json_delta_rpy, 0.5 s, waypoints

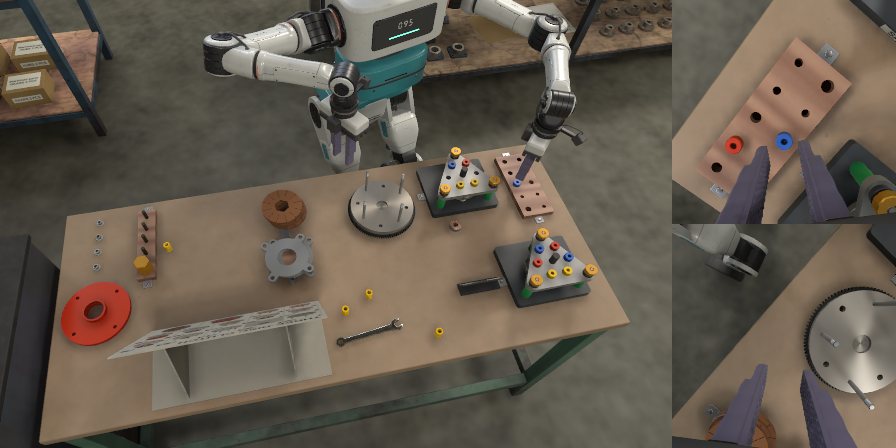R 359 -300 162, 0 0 -100, 95 31 0, 37. L 583 169 80, 0 0 -100, 52 -85 0, 32. Base. Camera 1119 -705 1157, -48 24 -84, 45 89 0

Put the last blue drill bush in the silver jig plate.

{"right": {"position": {"x": 0.0, "y": 0.2, "z": 0.1}, "rotation": {"roll": 0.0, "pitch": -0.1, "yaw": -0.1}}, "left": {"position": {"x": 0.2, "y": -0.3, "z": -47.9}, "rotation": {"roll": 0.1, "pitch": -0.2, "yaw": 0.0}}}
